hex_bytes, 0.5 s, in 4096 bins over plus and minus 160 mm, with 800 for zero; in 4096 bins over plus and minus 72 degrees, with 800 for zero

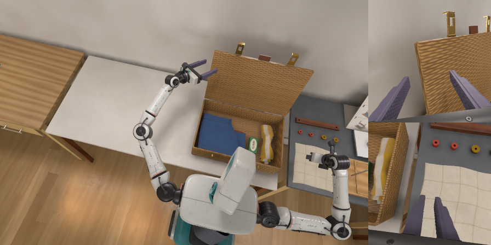R 744 1196 375, 9 93 37, 97 0 -24, 20. L 174 997 846, 81 19 56, 59 -15 -79, 85. Base. Camera 1412, 3 90 44, 100 -3 0

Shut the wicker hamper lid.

800800800800800800D8680180DA388008008005C0800800800
